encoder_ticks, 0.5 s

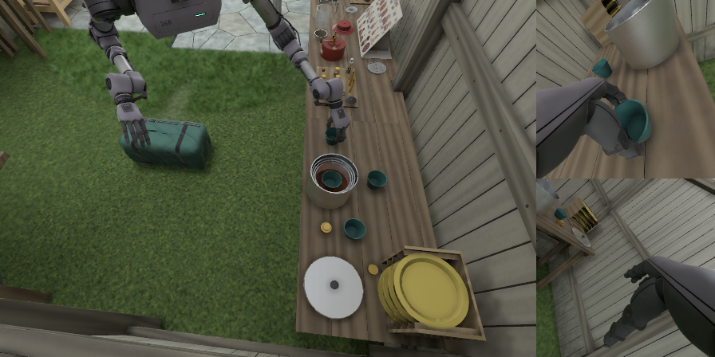R joints -55 14 138 -24 -18 16, 284 -303 1094, 52 -19 -83, 84 26 47, 96, tips 15 -12 123, 26 105 124, 5 106 125, -16 106 122, -40 102 103. L joints -6 34 80 40 -39 -8, 427 508 878, 0 -1 -100, -100 -1 0, 76, tips 15 -1 124, 25 -93 126, 5 -92 125, -11 -40 66, -27 -38 59. Torso joints 642. Base. Camera 1066 -109 1867, -47 19 -86, 41 91 -2
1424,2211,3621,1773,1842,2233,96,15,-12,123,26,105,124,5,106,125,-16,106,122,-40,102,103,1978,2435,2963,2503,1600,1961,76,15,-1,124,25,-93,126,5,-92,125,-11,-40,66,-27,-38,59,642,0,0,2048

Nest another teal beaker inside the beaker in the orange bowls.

1424,2211,3621,1773,1842,2232,96,15,-12,123,26,105,124,5,106,125,-16,106,122,-40,102,103,1977,2436,2965,2503,1599,1963,58,16,-18,125,24,-84,127,5,-86,125,-11,-40,61,-27,-38,55,642,0,0,2048
